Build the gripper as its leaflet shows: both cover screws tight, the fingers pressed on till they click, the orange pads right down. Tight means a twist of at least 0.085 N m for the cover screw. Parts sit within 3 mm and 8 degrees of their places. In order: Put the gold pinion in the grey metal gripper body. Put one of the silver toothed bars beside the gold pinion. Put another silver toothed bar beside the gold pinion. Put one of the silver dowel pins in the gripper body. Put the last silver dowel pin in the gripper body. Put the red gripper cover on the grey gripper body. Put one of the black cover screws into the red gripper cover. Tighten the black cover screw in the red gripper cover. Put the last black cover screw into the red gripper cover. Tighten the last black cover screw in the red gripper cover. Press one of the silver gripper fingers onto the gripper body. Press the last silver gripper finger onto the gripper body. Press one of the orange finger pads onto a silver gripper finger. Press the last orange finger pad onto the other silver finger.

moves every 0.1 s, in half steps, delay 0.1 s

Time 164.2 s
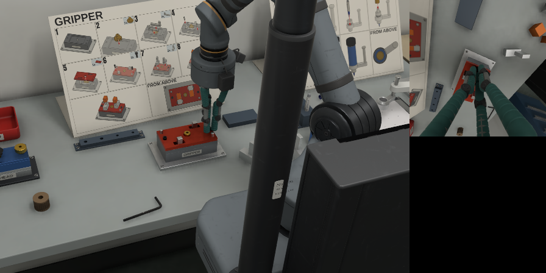C538 R515722541500600500599500487008e545611508

R500500500500612500500
R500500500499614498500
R500500500499614498500e501506502
R500500500500614500500
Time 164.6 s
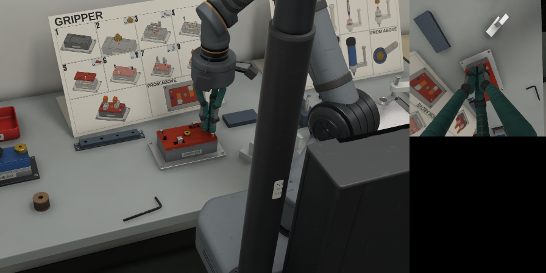C538 R515722541500600500556500417007e545610508

R500500500501614502500
R500500500500612500500
R500500500500612500500
R500500500500614500500
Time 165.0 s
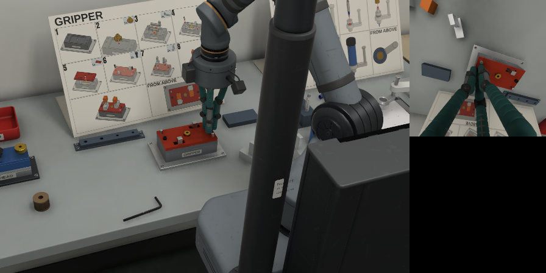C538 R515722541500600500475500403007e546611508

R500500500500614500500
R500500500500614500500
R500500500500612500500
R500500500500612500500e502504499
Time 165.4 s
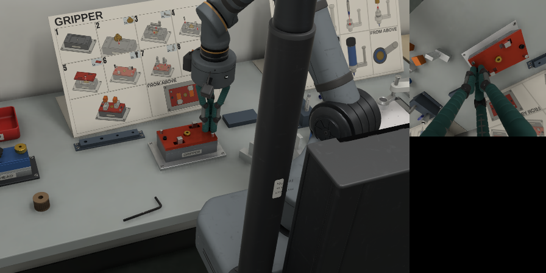C538 R515722541500600500411500455007e545610508

R500500500500614500500
R500500500500614500500
R500500500499614498500
R500500500499612498500
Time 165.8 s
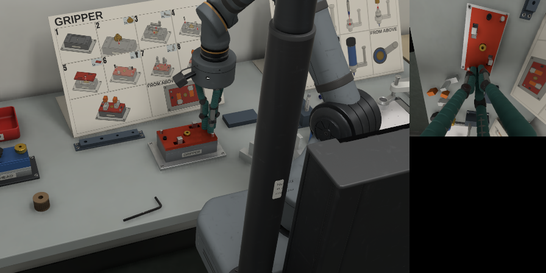C538 R515722541500600500407500537007e546610508

R500500500500612500500
R500500500502614499500e503502496
R500500500502610499500
R500500500500590500500
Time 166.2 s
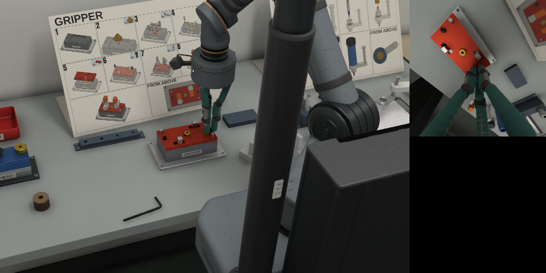C538 R515722541500600500466500594007e545611508

R500500500500566500500
R500500500500486500500
hold
R500500500500482500500
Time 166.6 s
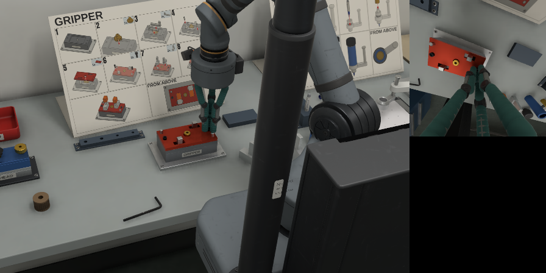C538 R515722541500600500501500600007e545610508

hold
hold
R500500500500512500500
R500500500500524500500
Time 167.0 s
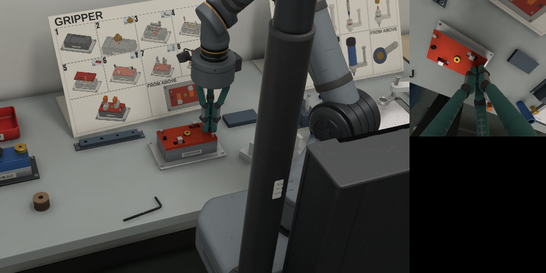C538 R515722541500600501494499600007e545610508

R500500500500530500500
R500500500500528500500
R500500500500518500500
hold
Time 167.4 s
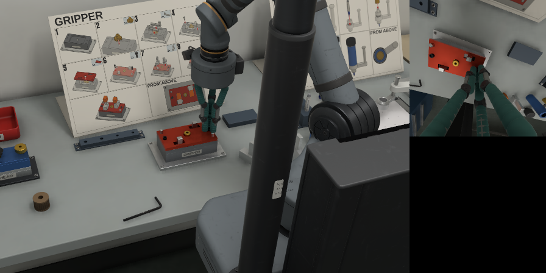C538 R515722541500600501514500599007e545610508

hold
R500500500500500500510
R500500500500500500507
hold
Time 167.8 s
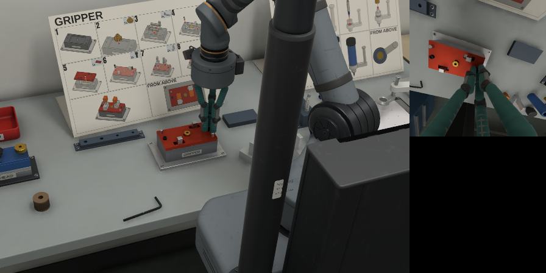C538 R515722541500600501515500599011e545610508

hold
R500500500500496500500
R500500500500476500500
R500500500500450500500
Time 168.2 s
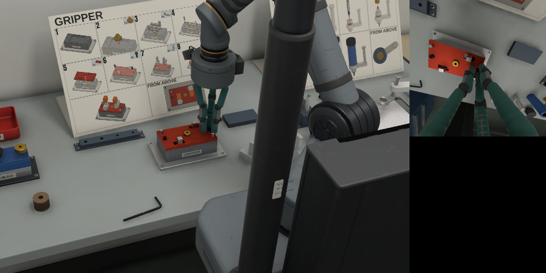C538 R515722541500600501512499599015e545610508

R500500500500430500500
R500500500500418500500
R500500500500414500500
R498500501500416500500
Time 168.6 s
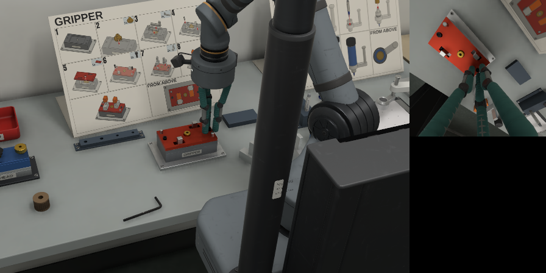C538 R515722541500600501459499591015e545610508

R500500500500432500500
R500500500500450500500
R500500500500472500500
hold
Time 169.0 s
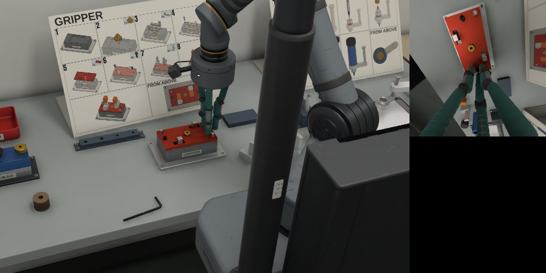C538 R515722541500600501423500563015e545610508

hold
R500500500500502500485
hold
hold
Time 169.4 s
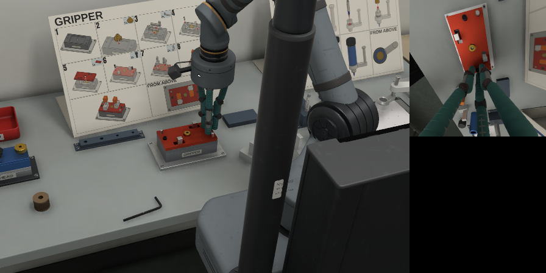C538 R515722541500600501422500563012e545610508

hold
hold
hold
R498500501500502500500
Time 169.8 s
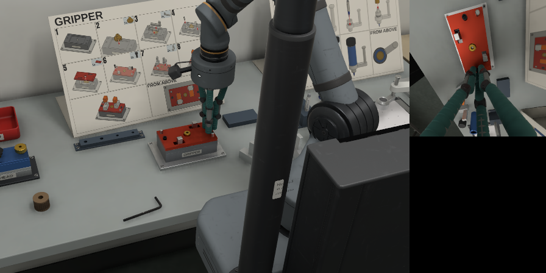C538 R515722541500600501422500563008e545610508

R498500501500514500500
R498500501501526502500
R498500501501534502500
R498500501500534500500
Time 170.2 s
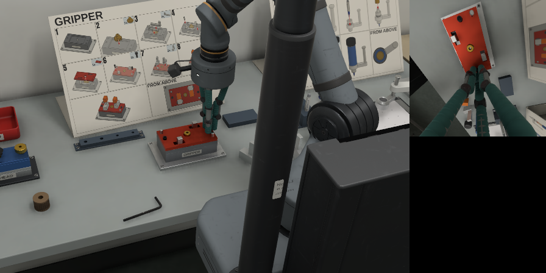C538 R515722541500600501430499571008e545610508

R498500501500522500500
hold
hold
R498500501500502500510
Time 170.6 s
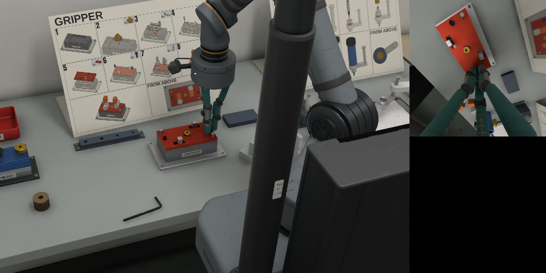C538 R515722541500600501439499579008e545610508

R498500501500502500507
hold
hold
R504496500
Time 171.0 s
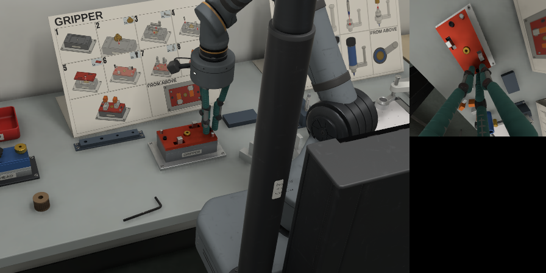C538 R514722541500600501440499580015e545610508

R508476498500498500500
R519458498500490500519
R557462494500472500500
R598476490500456500500
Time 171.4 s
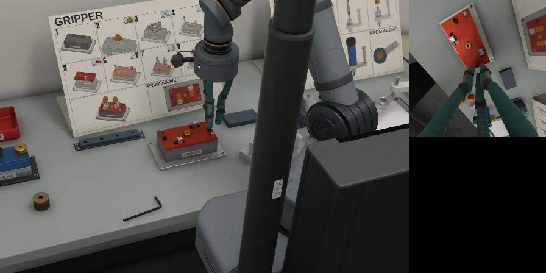C538 R518716541500600501435499576016e548608506

R618486487498448501500
R620490486498444501500
R620496486500444500500
R618500487499444498500
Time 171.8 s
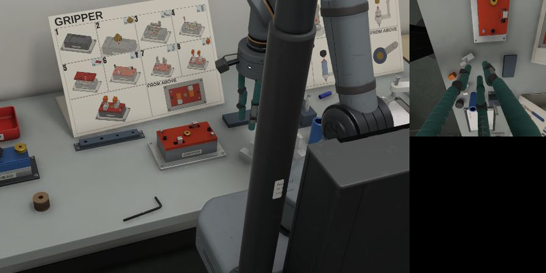C538 R543714538499600501411498545034e564603499

R612502488499448498500
R599504490499454498500e558502477
R577508489499464498500e543504484
R552510493499476498500
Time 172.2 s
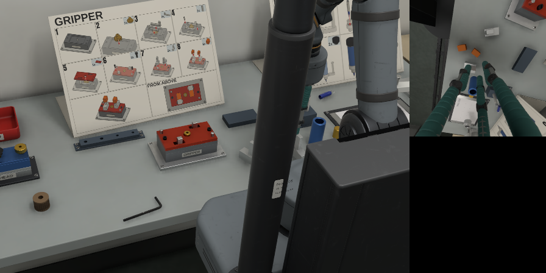C538 R566714535499600501401499511034e578602493

R524512499500488500500
R507512501
R502506499
hold
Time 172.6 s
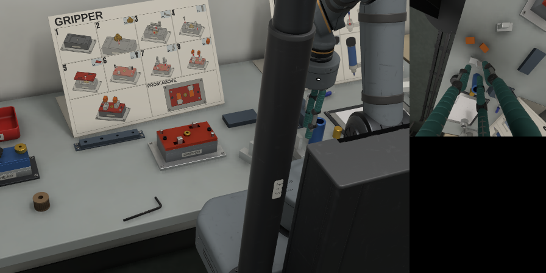C538 R571717535499600500400499502034e582602493

hold
hold
hold
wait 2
R500518500499500498500
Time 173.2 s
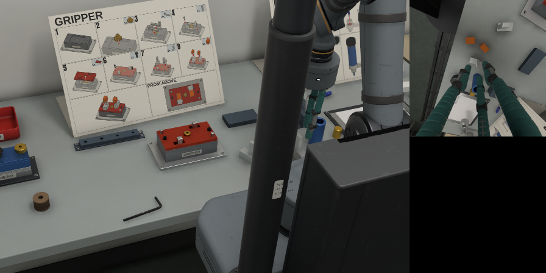C538 R570717535499600501400499503034e582602493

R499536498
R499546498499502498500
R500544500
R500538500
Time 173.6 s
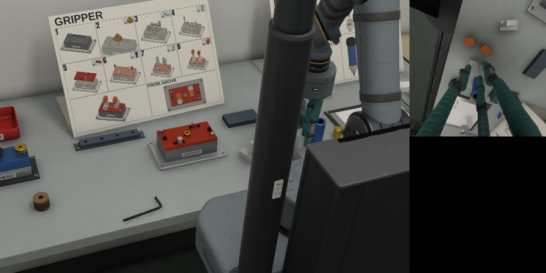C538 R570724534500600500400500504034e580605498

R500532500502500499477
R502518499
hold
hold
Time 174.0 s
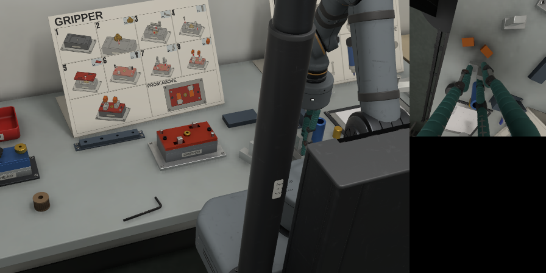C538 R570730535501600500400501504023e579608502

R500500500
hold
R498496501500500500493
R494476501500500500493
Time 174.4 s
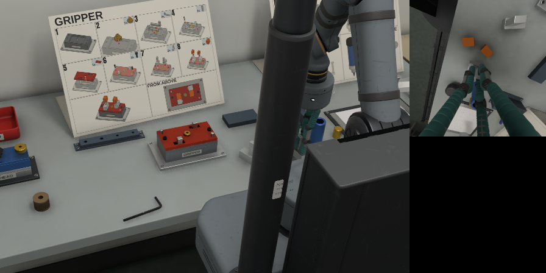C538 R570730534501600500400501504013e579608502

R484452499501500502494
R454438498500502500500
R423434497498504501500
R401444497497504499500
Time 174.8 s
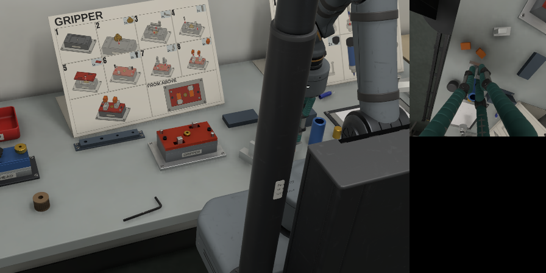C538 R564719534500600501400500505012e578604496

R391456495498504501500
R386466495500504500500
R385472496500506500500
R382480495500506500500
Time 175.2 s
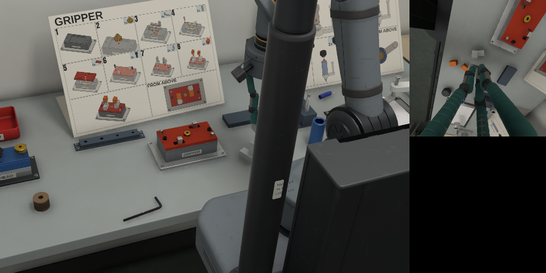C538 R541710533500600500400500508012e568601494

R382486495
R382490495501504502500
R384494494499506503500
R391502495e430522521
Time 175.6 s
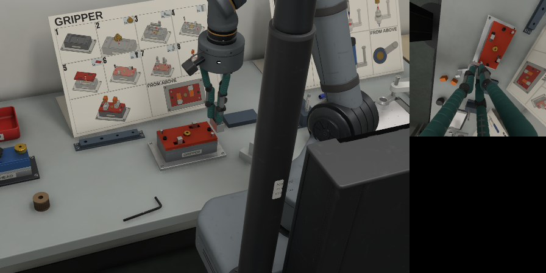C538 R515707532501600500401501512012e553602497

R403510498501504502500e435526518
R432516497
R457520499501502502500
R480520501
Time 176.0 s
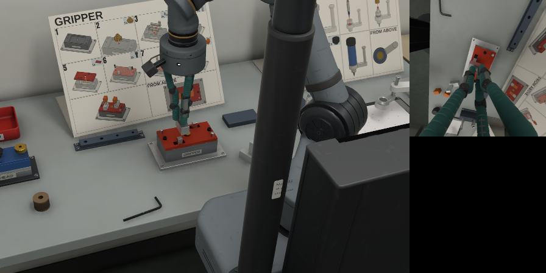C538 R497709531501600500401501515012e539607501

R496516502
hold
hold
hold
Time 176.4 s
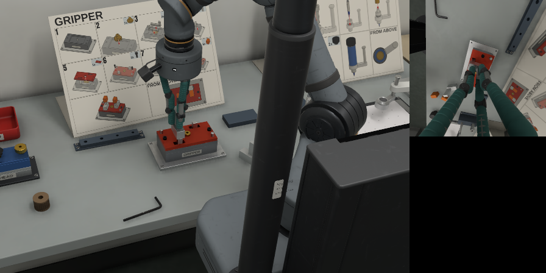C538 R495712532500600500401500515012e537609502

hold
R500500500
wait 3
R500502500
R500506500
R500510500
R500510500
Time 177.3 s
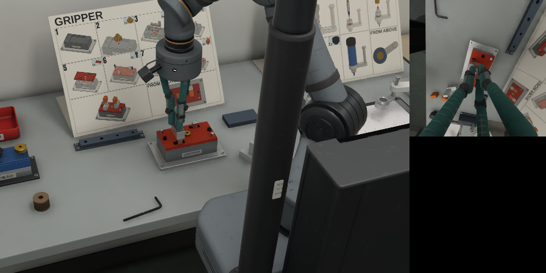C538 R495713532500600500401500515012e536609502

R500510500
R500512500500502500506
R500512500
R500510500
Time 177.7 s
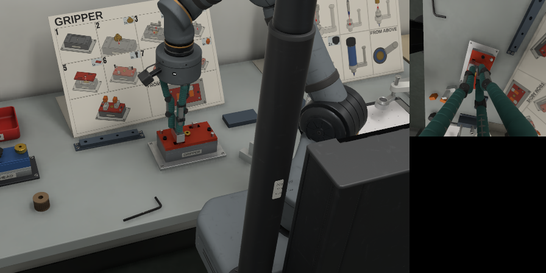C538 R495715532500600500401500516012e536610503

R500510500
R500512500
R501514497
R501518497
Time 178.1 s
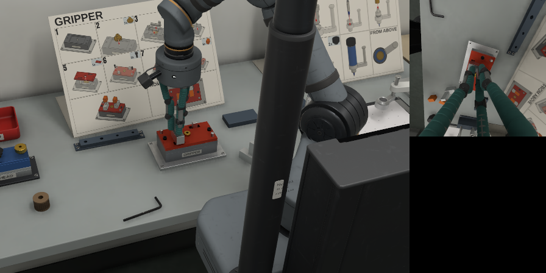C538 R495717532500600500401500516012e535610504

R501524497
R502524499
hold
hold
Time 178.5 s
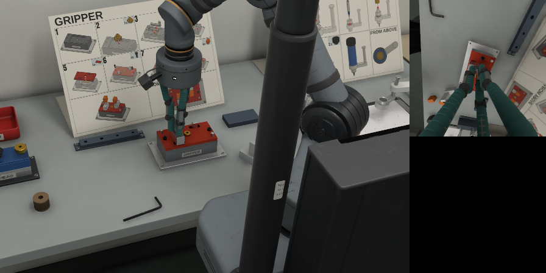C538 R495717532500600501401499516013e535611504

R502512499
R502502499
R502496499
R502494499
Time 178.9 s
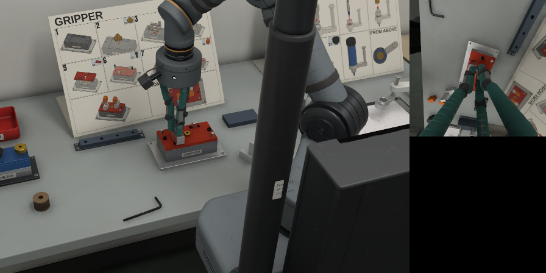C538 R495717532500600500401500516013e535610504

R499494498
R498496501
hold
hold
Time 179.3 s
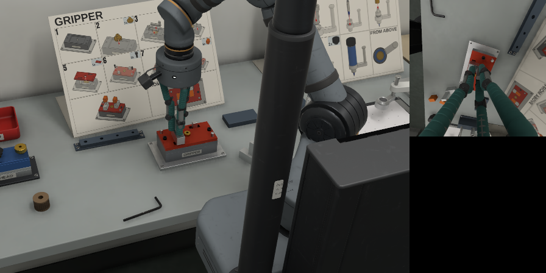C538 R496717532500600500401500516013e535610504

R500500500
hold
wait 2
R500500500500500500511
hold
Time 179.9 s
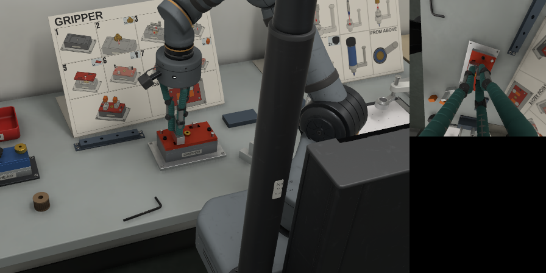C538 R495717532500600500401500516012e535610504

hold
hold
R502498499
R500484500
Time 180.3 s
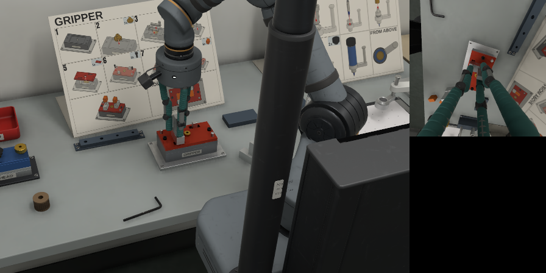C538 R495717532500600500401500516024e535610504

R500466500
R498450501
R500440500500498500510
R521448498500478500500
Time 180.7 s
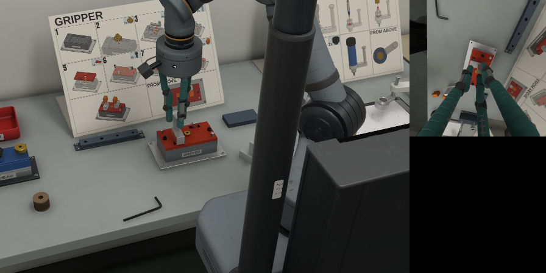C538 R495708532500600500401500516024e537608502

R547466497500454500500
R571488495500434500500
R582502496500422500500
R584512495497418499500
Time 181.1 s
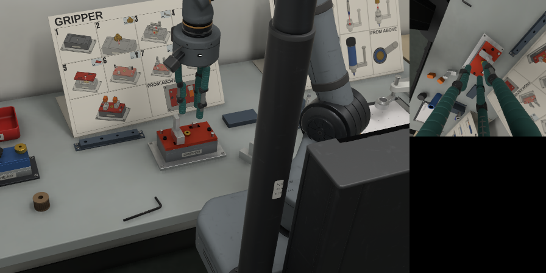C538 R507702531499600501402499478034e546603498

R584516495497418499500
R586520494500418500500
R586522494500416500500
R581526494500420500500
